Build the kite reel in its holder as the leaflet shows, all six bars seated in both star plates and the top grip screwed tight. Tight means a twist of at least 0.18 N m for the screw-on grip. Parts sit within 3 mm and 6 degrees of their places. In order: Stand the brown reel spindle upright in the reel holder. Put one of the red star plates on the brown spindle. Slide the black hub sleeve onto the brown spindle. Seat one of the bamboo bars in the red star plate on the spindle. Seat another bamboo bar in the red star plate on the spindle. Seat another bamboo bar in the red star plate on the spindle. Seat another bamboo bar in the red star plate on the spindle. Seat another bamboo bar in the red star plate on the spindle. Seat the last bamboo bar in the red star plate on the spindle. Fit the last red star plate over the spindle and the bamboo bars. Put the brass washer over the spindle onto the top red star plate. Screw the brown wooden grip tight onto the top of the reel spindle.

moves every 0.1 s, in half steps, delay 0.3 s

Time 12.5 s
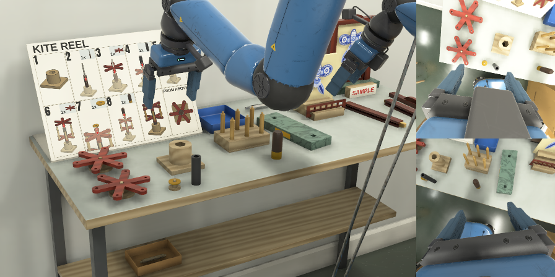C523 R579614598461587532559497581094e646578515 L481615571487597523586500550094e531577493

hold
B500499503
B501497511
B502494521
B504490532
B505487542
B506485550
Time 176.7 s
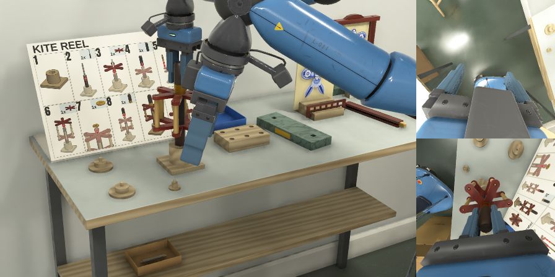C523 R485614600500600500420500560027e562550577 L497595466474597505518500598094e585568455

hold
R500500500502522501500
R500500500502546501500
R500500500499564502500
R499500502499576502500
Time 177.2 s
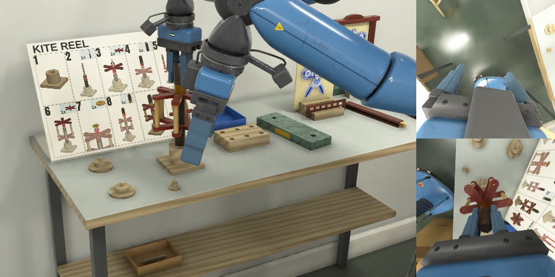C523 R485614600500600500422500563027e562550577 L497595466474597505518500598094e585568455

R499500502501574503500
R500500500502568501500
R500500500502556501500
R500500500502544501500
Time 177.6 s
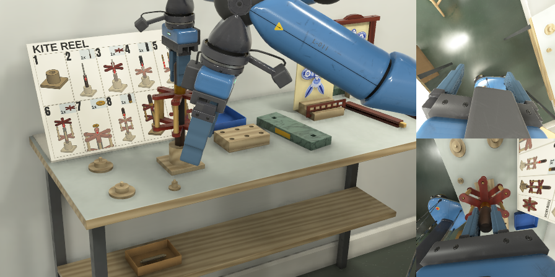C523 R485614600500600500461500592027e562550577 L497595466474597505518500598094e585568455

R500498500502526501500
hold
hold
R500498500500496500500
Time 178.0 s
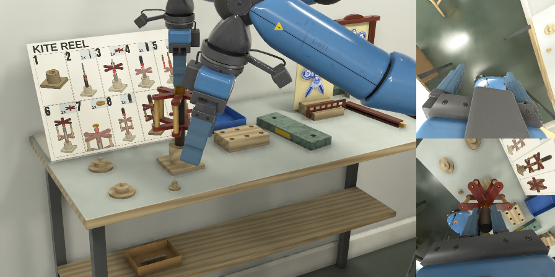C523 R485614600500600501497499600027e562550577 L497595466474597505518500598094e585568455

R500498500500492500500
R500498500502488501500
R500498500502488501520
hold
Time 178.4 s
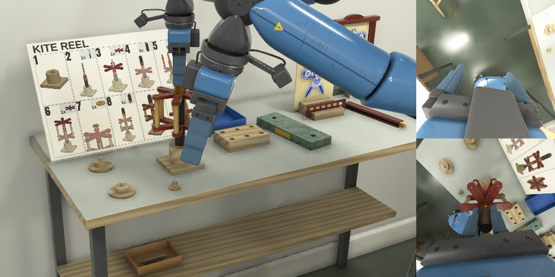C523 R485614600500600500497500600026e562550577 L497595466474597505518500598094e585568455

hold
hold
hold
hold
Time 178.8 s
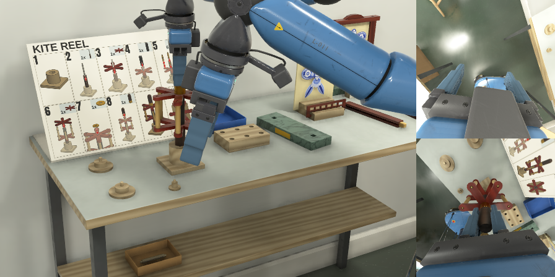C523 R485614600500600501490499600029e562550577 L497595466474597505518500598094e585568455

hold
R500492500
R502480501
R503460499
R503444499
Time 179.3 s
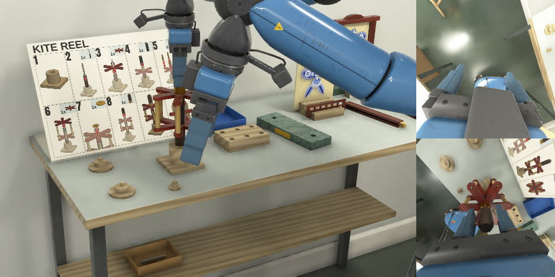C523 R485614600500600501491499600046e562550576 L497595466474597505518500598094e585568455

R508436497500500504500
R518438495501500507500
R537456489504500515500
R555472482506500523500
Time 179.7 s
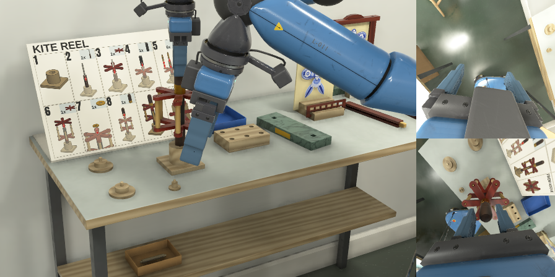C523 R485606600499600501491499600046e562551576 L497595466474597505518500598094e585568455

R570480479508500529500
R578478476510500534500
R583478476509500536500
R581478475510500534500
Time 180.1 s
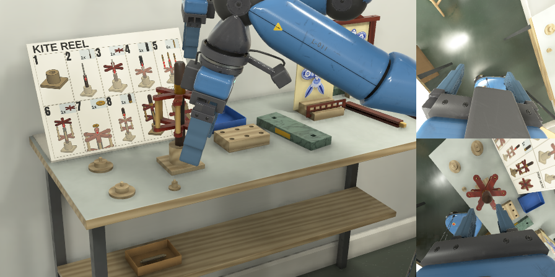C523 R492596597487599504491494599046e574560573 L496595466475597505518500598094e585568455

R568480480510500529500
R553486483506500523500
R531492491504500515500
hold
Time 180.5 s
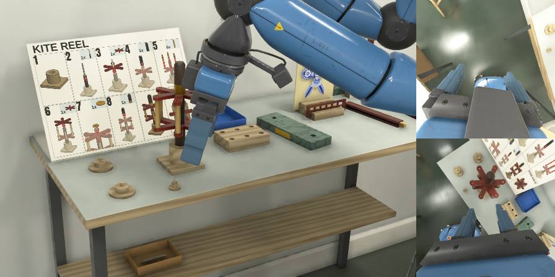C523 R510590592462592512494485599046e601572565 L497595466474597505518500598094e585568455

R500500500
hold
hold
hold
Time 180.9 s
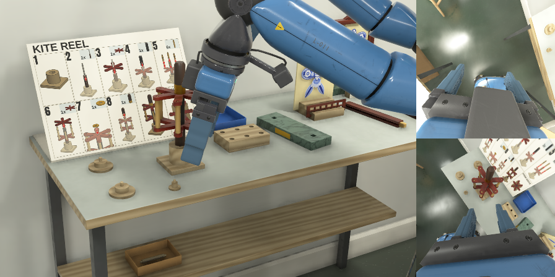C523 R518588590451586515496480598046e614574561 L497595466474597505518500598094e585568455

hold
hold
hold
hold
